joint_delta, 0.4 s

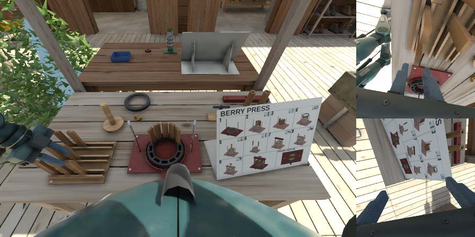R joints 132 103 -102 121 -89 100 -75, 337 -459 393, 35 1 -94, 93 7 35, 110. L joints 78 90 -101 106 111 -63 -84, 339 390 165, 0 -42 -91, 100 1 0, 28. Torso joints 463. Base. Head 0 49. Camera 108 0 629, 66 0 -75, 0 -100 0

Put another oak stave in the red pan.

L475481485480501537483500 B500500500
